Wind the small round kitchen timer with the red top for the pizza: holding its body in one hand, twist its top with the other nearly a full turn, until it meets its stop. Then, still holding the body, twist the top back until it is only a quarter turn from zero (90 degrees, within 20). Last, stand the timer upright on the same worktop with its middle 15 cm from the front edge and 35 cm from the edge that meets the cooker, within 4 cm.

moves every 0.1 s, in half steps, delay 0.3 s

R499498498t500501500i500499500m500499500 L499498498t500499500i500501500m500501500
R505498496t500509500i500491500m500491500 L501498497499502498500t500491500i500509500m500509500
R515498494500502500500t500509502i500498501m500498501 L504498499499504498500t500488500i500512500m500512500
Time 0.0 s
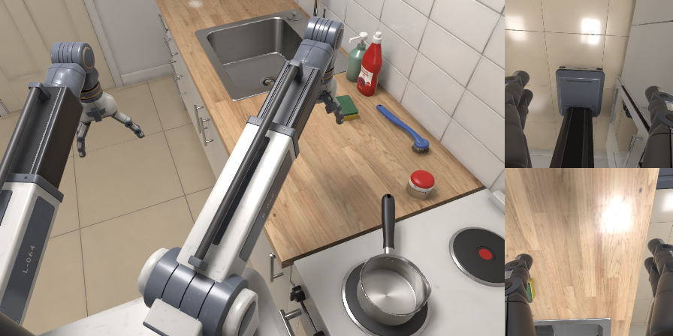C549 R532659420500600500406500465126t500425646i512574647m488574647e521606399 L403667422500600501593500536126t500575645i512426647m488426647e401612397

R534498493500504500500t500513504i500491503m500491503 L508498499500510494500t500489500i500511500m500511500
R555500491500506500500t500502499i500497499m500497499 L514500498498516490500t500492500i500511500m500511500
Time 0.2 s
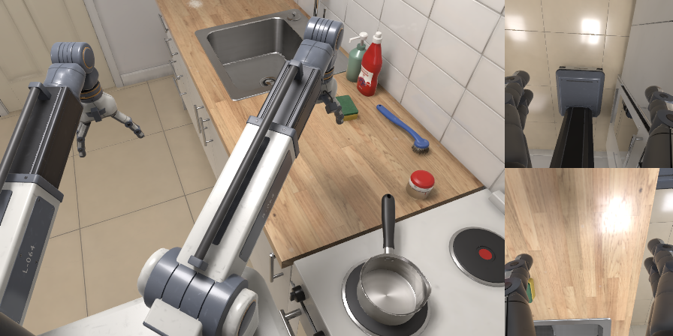C549 R533660420500600500406500465126t500426646i512573647m488573647e521606399 L403667422500600501593500536126t500574646i512427647m488427647e401612397

R578502486500510500500t500499498i500496499m500496499 L521502498498524486500t500494500i500511500m500511500
R596506483502510499500t500497497i500501498m500501498 L526502500497530482500t500494500i500510500m500510500
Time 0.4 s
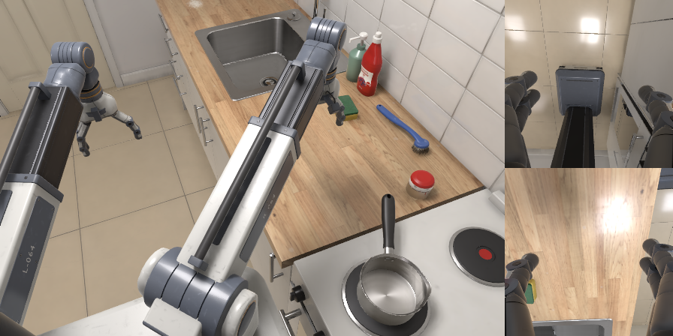C549 R535660419500600500406500465119t500433647i512569647m488569647e522606399 L404667422501600500594499534111t500565646i512436647m488436647e401612397

R607510483502510499500t500501499i500498499m500498499 L528502500498532479500t500494500i500504500m500504500
R611514481500510500500t500505501i500496501m500496501 L529502501500532478500t500495500i500499500m500499500
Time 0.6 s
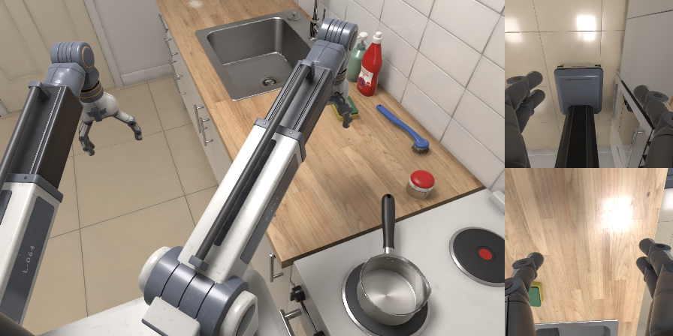C549 R541660419500600499405500468110t500437647i512564648m488564648e526606399 L405667422505600499596495528101t500560646i512442647m488442647e401612397

R613516480499508498500t500518502i500486502m500486502 L530504499502532478500t500496501i500506500m500506500
R613520480499506498500t500503500i500498500m500498500 L530504501502534478500t500500499i500502500m500502500
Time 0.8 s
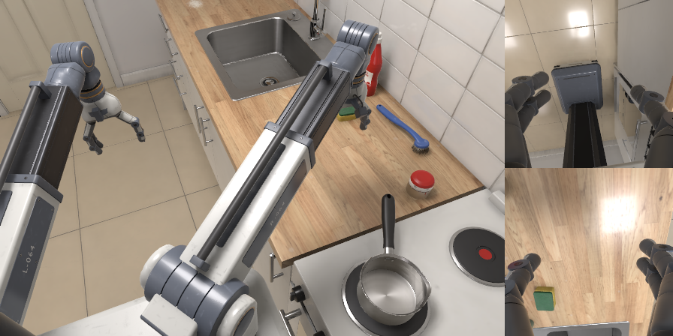C549 R551661417500600500404500471113t500435646i512565647m488565647e535606398 L409668422511599497598489517091t500557646i512448647m488448647e401612398

R609524482501506497500t500508501i500494501m500494501 L530504499502534478500t500499500
R609528482t500491498i500506498m500506498 L530502501504532477500t500486499i500509500m500509500
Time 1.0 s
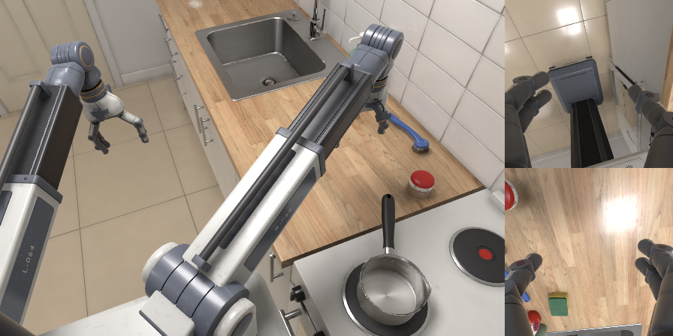C549 R563663415499600500403499475106t500438646i512562647m488562647e545608397 L412668422518598496598482506088t500554646i512448647m488448647e400613400

R607534481 L530502499505532476500t500498500i500499500m500499500
R605538481 L530502499507532475500
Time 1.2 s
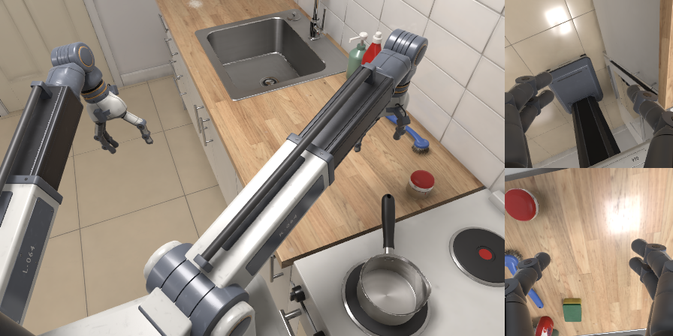C549 R574665413499600499403499477095t500445647i512557648m488557648e555609396 L415669422525597494597475494085t500553646i512451647m488451647e399615401

R601544483 L530504499507530475500
R596550483 L530504501507530475500
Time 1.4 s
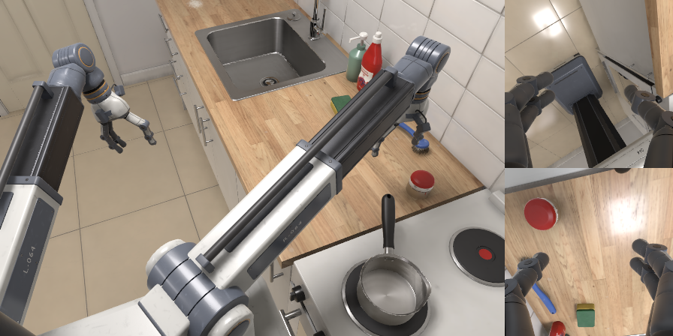C549 R583668412500600500403500478095t500444647i512557648m488557648e565612395 L418669422530595492594469485080t500550646i512453647m488453647e398616402

R584550483500498500500 L526504500508526477500
R570546487500496500500 L522502500507522480500
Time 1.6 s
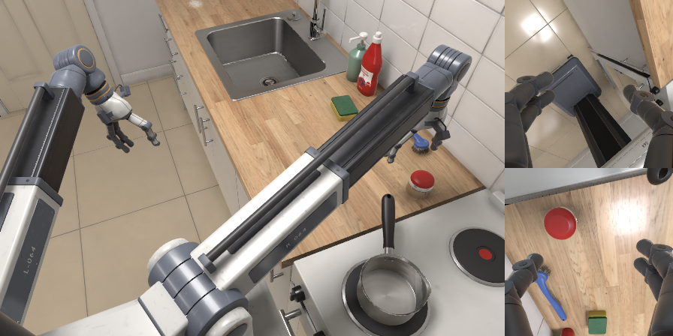C549 R596673409500600500403500478106t500438645i512561647m488561647e574615394 L422670422538592490587460471081t500550646i512452647m488452647e398618403

R548536491 L514500498505516485500
R529524492501498497500 L510500498504510490500
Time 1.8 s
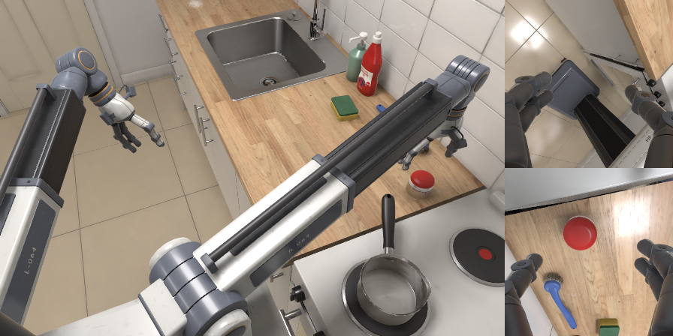C549 R606679408500600500403500478107t500437645i512562646m488562646e584619393 L426670423545589488580454461083t500551646i512451647m488451647e397620405

R513510495501498497500
L499498498501502497500
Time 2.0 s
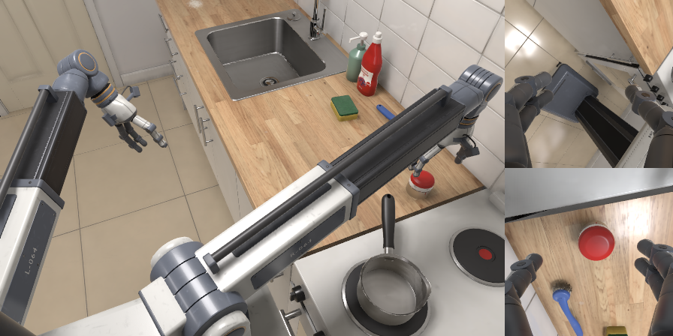C549 R613684406499600500403499476107t500437645i512562646m488562646e591623393 L428671423549586486574450455083t500551646i512450647m488450647e397621406

hold
hold
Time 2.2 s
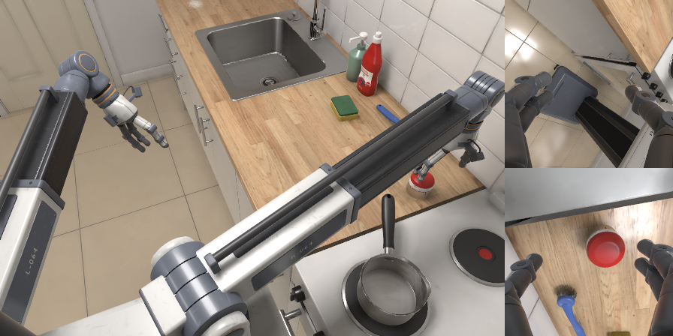C549 R615686406500600500403500475107t500437645i512562646m488562646e594626392 L429671423552585486571449452083t500551646i512450647m488450647e397622406

L499498498
hold
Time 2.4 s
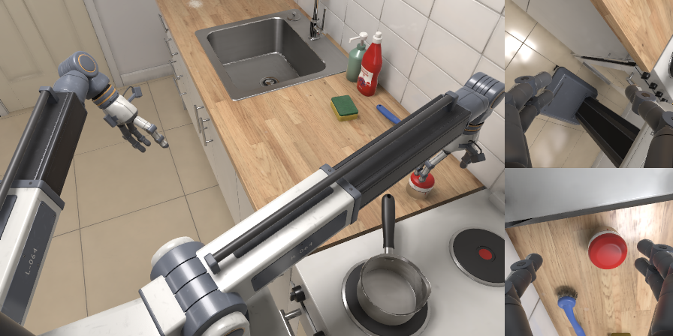C549 R616686406500600500403500475107t500437645i512562646m488562646e595627392 L429671423552584486571448452083t500551646i512450647m488450647e397623406

hold
L497496497
R497492497
hold
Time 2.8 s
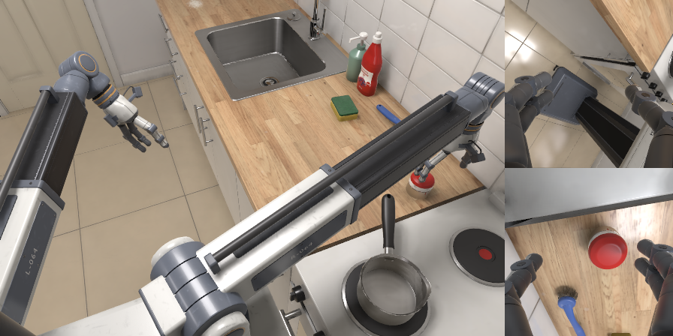C549 R616686406500600500403500475107t500437645i512562646m488562646e595627392 L429671423552584486571448452083t500551646i512450647m488450647e397623406

L499496496
hold
hold
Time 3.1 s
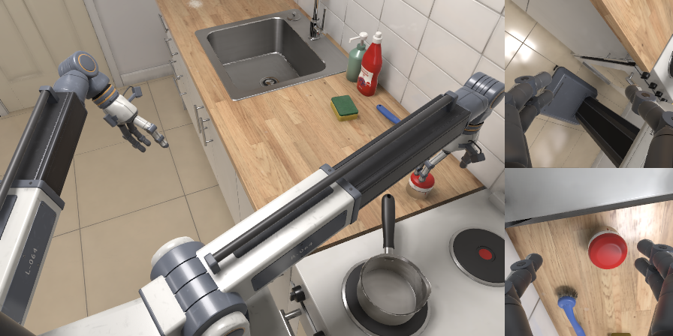C549 R616686406500600500403500475107t500437645i512562646m488562646e594627392 L429671423552584486571448452083t500551646i512450647m488450647e397623406

R494500500t500505500i500496500m500496500
R486506502500498500500t500514500i500488500m500488500
R474516504500496500500i500487500m500487500
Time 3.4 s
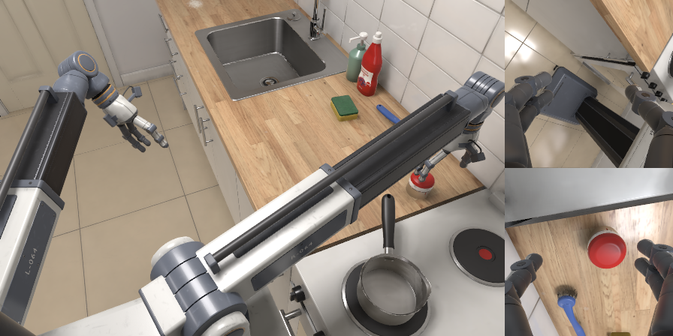C549 R615686406500600500403500475107t500437645i512562646m488562646e594626392 L429671422552584486571448452083t500551646i512450647m488450647e397623406

R466526507500496500500t500508500i500487500m500487500
R468538506500496500500t500503500i500487500m500487500
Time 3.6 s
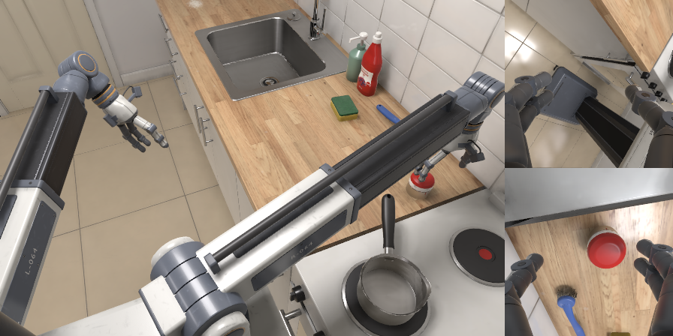C549 R615686406500600500403500475102t500440645i512559646m488559646e594626392 L429671422552584486571448452083t500551646i512450647m488450647e397623406

R476546503t500503500i500487500m500487500
R486540502t500505500i500488500m500488500
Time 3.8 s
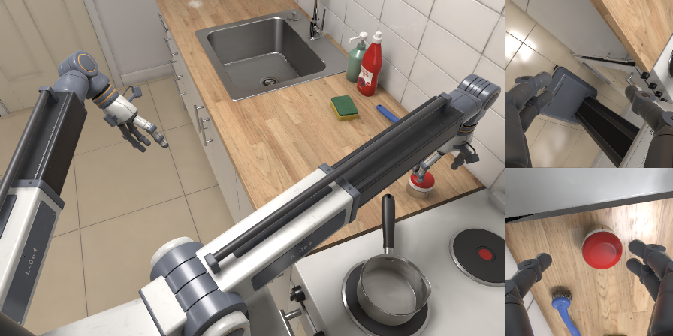C549 R612688407500600500404500473084t500449645i512550646m488550646e592628392 L429671422552584486571448452083t500551646i512450647m488450647e397623406

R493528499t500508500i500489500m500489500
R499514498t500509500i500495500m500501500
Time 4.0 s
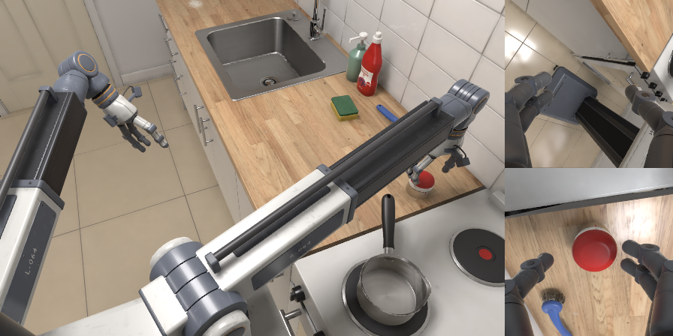C549 R609693407500600500404500472075t500451645i512543646m488543646e589631393 L429671423552584486571448452083t500551646i512450647m488450647e397623406

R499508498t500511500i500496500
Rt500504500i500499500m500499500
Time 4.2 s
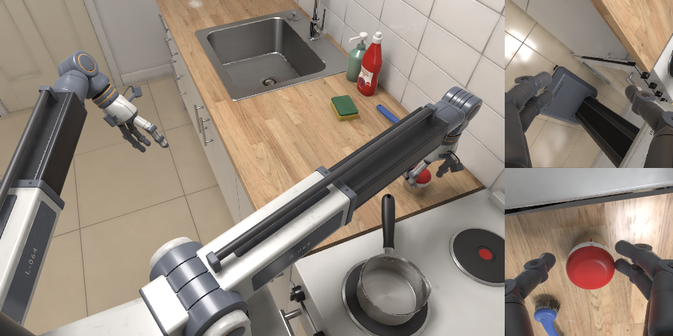C549 R608697408500600500404500472068t500453645i512537646m488538646e588636393 L429671422552584486571448452083t500551646i512450647m488450647e397623406

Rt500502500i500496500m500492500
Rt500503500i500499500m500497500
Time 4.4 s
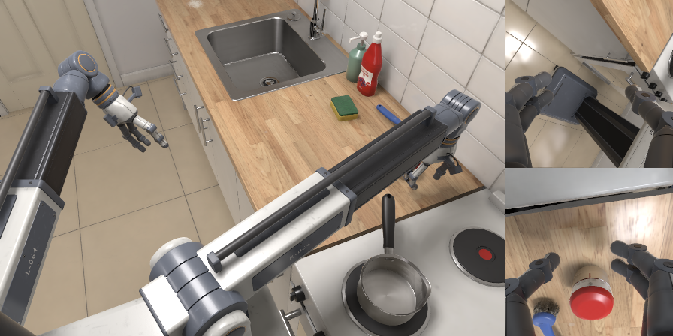C549 R608699408500600500404500472057t500459645i512532646m488535646e588637393 L429671422552584486571448452083t500551646i512450647m488450647e397623406

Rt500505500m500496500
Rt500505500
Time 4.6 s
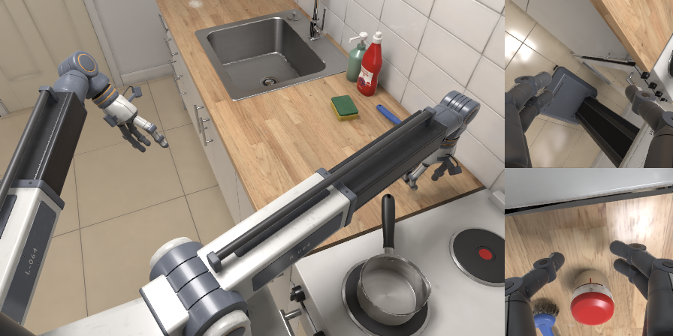C549 R608699408500600500404500472054t500463645i512531646m488537646e588638393 L429671422552584486571448452083t500551646i512450647m488450647e397623406

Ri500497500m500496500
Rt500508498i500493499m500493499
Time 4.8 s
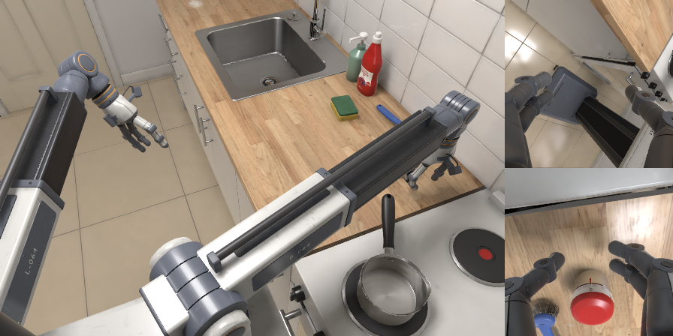C549 R608699408500600500404500472049t500464646i512530646m488532647e588638393 L429671422552584486571448452083t500551646i512450647m488450647e397623406

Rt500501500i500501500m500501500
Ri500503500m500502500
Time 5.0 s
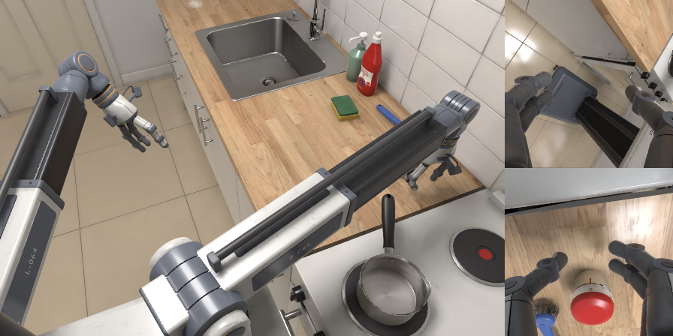C549 R608699408500600500404500472045t500468646i512530646m488530647e588638393 L429671422552584486571448452083t500551646i512450647m488450647e397623406

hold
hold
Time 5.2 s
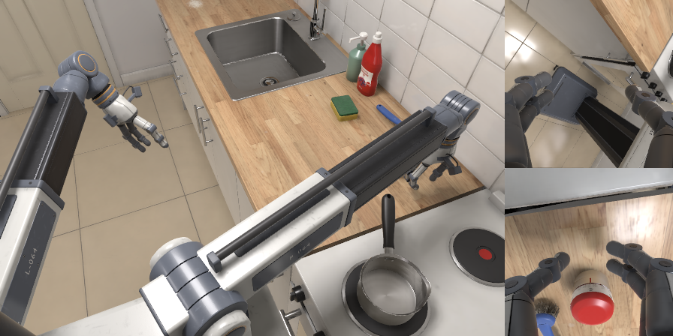C549 R608699408500600500404500472038t500471645i512526646m488527646e588638393 L429671422552584486571448452083t500551646i512450647m488450647e397623406

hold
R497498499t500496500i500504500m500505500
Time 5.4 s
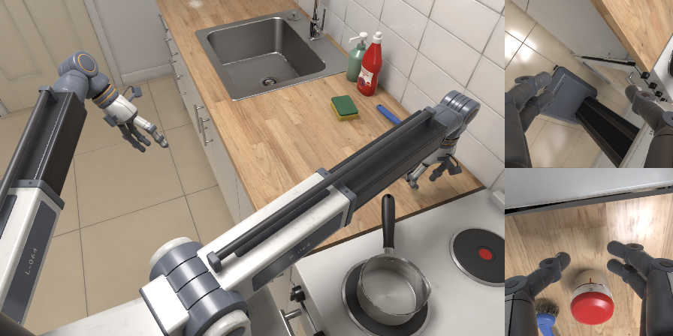C549 R608699408500600500404500472042t500470645i512529646m488529646e588638393 L429671422552584486571448452083t500551646i512450647m488450647e397623406

R496498501500498500500t500487500i500513500m500513500
R496496506t500482500i500517500m500518500
R496496510502498499500t500486500m500514500
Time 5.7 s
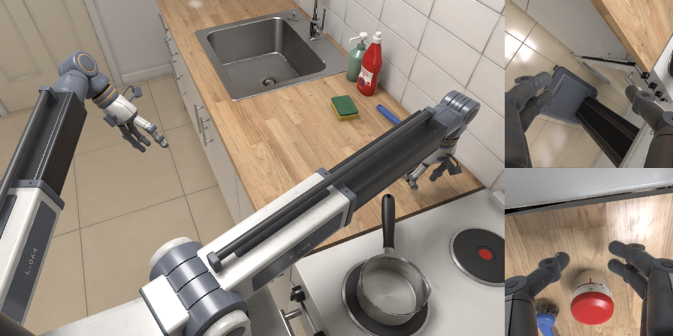C549 R608699408500600500404500472043t500469645i512530646m488530646e588638393 L429671422552584486571448452083t500551646i512450647m488450647e397623406

R493496514503498501500
R492498518503496501500
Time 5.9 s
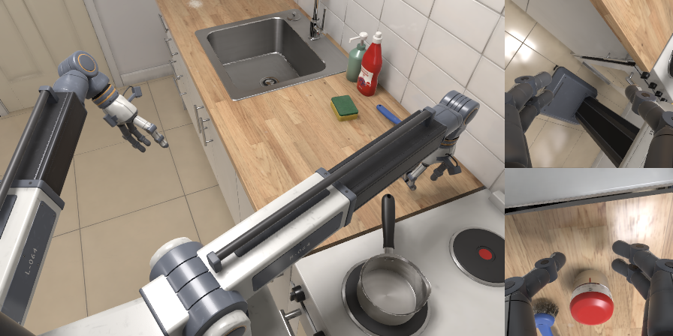C549 R608699408500600500404500471059t500462646i512537646m488537647e587638394 L429671422552584486571448452083t500551646i512450647m488450647e397623406

R492498523503496501500
R491496525504496500500
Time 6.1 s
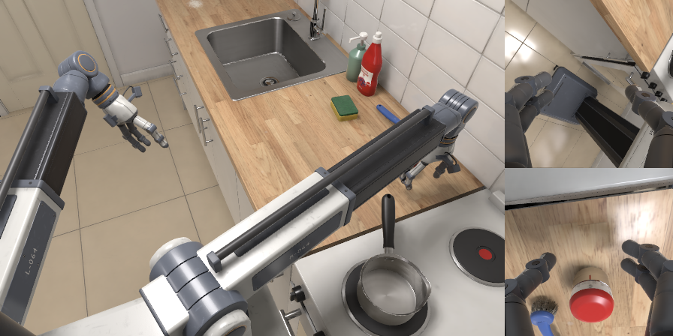C549 R608699410500600501404500471077t500452646i512546646m488546647e587638395 L429671422552584486571448452083t500551646i512450647m488450647e397623406

R488496529505494502500
R487496533505494502500
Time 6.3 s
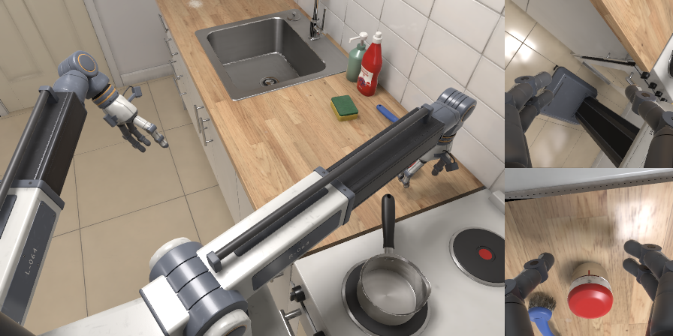C549 R607699411499600501405500470079t500451646i512547646m488548647e587638396 L429671422552584486571448452083t500551646i512450647m488450647e397623406

R487498533504494500500
R488498529504496500500
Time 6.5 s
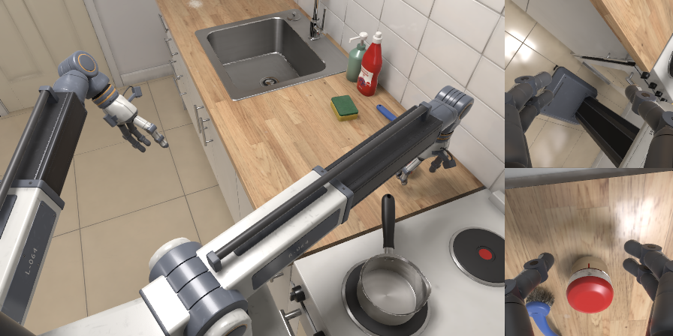C549 R606699415499600503405500468079t500451646i512547646m488548646e587638398 L429671423552584486571448452083t500551646i512450647m488450647e397623406

R490496523504496500500
R493496520503496501500
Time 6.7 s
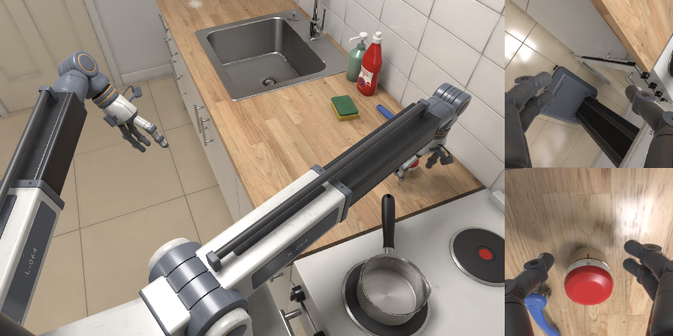C549 R605699419498600504406500466079t500451646i512547646m488548646e586638400 L429671422552584486571448452083t500551646i512450647m488450647e397623406

R493496516
R494496513503498501500
